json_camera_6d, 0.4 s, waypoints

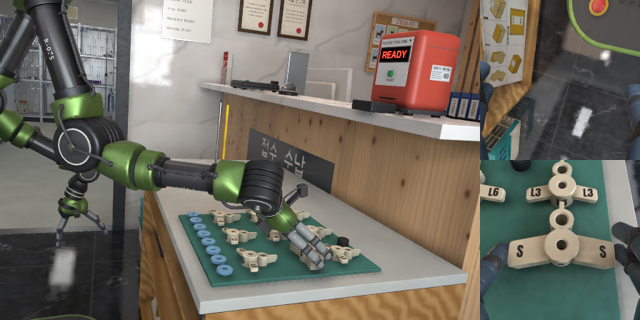R 144 191 826, 60 70 38, 39 16 -91, 98, tips 0 -57 146, 12 57 147, -12 58 147. L -533 260 1292, 13 94 31, -89 24 -38, 126, tips 0 75 145, 12 -74 147, -12 -74 147. Base. Camera 1118, 9 -97 -21
{"right": {"position": [0.144, 0.191, 0.826], "rotation": [0.697, -0.694, 0.182, 0.394, 0.158, -0.906], "gripper": 0.098, "thumb": [0.000, -0.057, 0.146], "index": [0.012, 0.057, 0.147], "middle": [-0.012, 0.058, 0.147]}, "left": {"position": [-0.533, 0.260, 1.292], "rotation": [0.432, 0.227, -0.873, -0.893, 0.244, -0.378], "gripper": 0.126, "thumb": [0.000, 0.075, 0.145], "index": [0.012, -0.074, 0.147], "middle": [-0.012, -0.074, 0.147]}, "base": [0.000, 0.000, 0.000]}

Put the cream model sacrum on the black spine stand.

{"right": {"position": [0.142, 0.191, 0.832], "rotation": [0.697, -0.693, 0.182, 0.393, 0.158, -0.906], "gripper": 0.064, "thumb": [0.000, -0.032, 0.145], "index": [0.012, 0.039, 0.147], "middle": [-0.012, 0.039, 0.147]}, "left": {"position": [-0.534, 0.260, 1.292], "rotation": [0.432, 0.227, -0.873, -0.893, 0.244, -0.378], "gripper": 0.126, "thumb": [0.000, 0.075, 0.145], "index": [0.012, -0.074, 0.147], "middle": [-0.012, -0.074, 0.147]}, "base": [0.000, 0.000, 0.001]}
